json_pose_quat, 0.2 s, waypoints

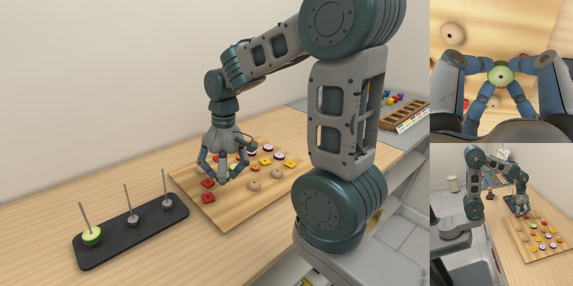R 529 -10 84, 0 0 -100, 65 76 0, 35, tips 0 -28 156, 27 0 156, 0 26 156, -27 0 156. Base. Camera 115 343 516, 67 -53 -52, -62 -78 -1
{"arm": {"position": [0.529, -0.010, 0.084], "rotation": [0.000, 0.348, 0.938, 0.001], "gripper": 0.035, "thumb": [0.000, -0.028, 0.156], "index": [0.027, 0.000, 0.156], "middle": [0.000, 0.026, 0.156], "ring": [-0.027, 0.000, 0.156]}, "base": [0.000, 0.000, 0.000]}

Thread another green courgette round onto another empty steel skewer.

{"arm": {"position": [0.536, 0.022, 0.115], "gripper": 0.020, "thumb": [0.000, -0.020, 0.153], "index": [0.012, 0.000, 0.149], "middle": [0.000, 0.012, 0.150], "ring": [-0.012, 0.000, 0.149]}}
